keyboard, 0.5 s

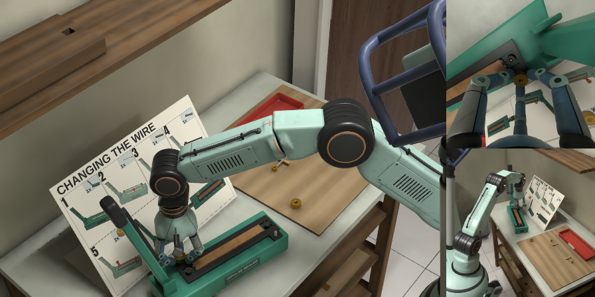R -146 1129 905, 0 100 -1, -91 0 40, 24, tips 0 -21 147, 18 11 147, -17 9 148. Base. Camera 1214, -3 67 74, 100 4 0

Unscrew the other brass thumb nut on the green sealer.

> q55 j1 x18 thumb 0 13 -6 index -17 -11 -9 middle 12 -6 -9
